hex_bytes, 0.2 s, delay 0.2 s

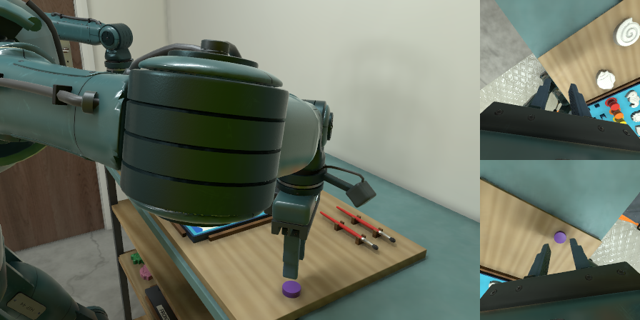R 82 354 485, 0 100 0, -33 0 -94, 38. L -301 295 1009, 0 100 0, 97 0 -24, 35. Base. Camera 431, 0 38 93, 100 -1 0

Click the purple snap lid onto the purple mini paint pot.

8007FF86E800800800A83800800800800800800ADB800800800
